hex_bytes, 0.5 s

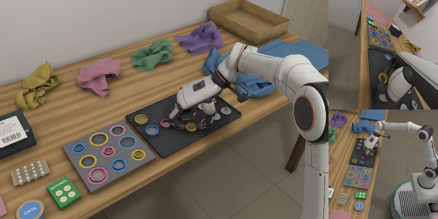R 100 740 764, -1 100 -1, -100 -1 -4, 16, tips 24 40 154, 25 93 156, 9 61 97, -14 57 87, -30 57 78. Camera 1529, 1 65 76, 100 -2 0

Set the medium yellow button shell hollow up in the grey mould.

928AB05F77FB7FF7CCFD380080080080080080080080F7B87F48197C37EF81B7C0
